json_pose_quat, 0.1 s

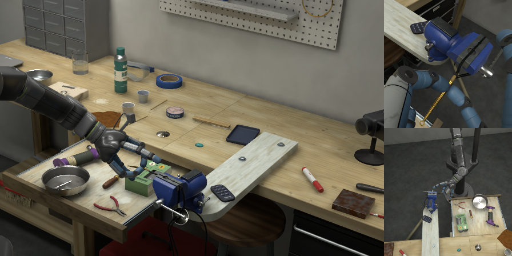R 498 236 204, 76 -25 -59, -57 -69 -44, 1, tips 0 -9 133, 89 0 145, 1 9 133, -89 0 145. Camera 308 -1210 1049, 19 88 -44, 98 -20 4
{"arm": {"position": [0.498, 0.236, 0.204], "rotation": [0.059, -0.805, 0.386, -0.447], "gripper": 0.001, "thumb": [0.000, -0.009, 0.133], "index": [0.089, 0.000, 0.145], "middle": [0.001, 0.009, 0.133], "ring": [-0.089, 0.000, 0.145]}}

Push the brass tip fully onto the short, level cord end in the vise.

{"arm": {"position": [0.497, 0.235, 0.205], "rotation": [0.087, -0.831, 0.392, -0.384], "gripper": 0.000, "thumb": [0.000, -0.004, 0.129], "middle": [0.000, -0.002, 0.125], "ring": [-0.090, 0.000, 0.145]}}
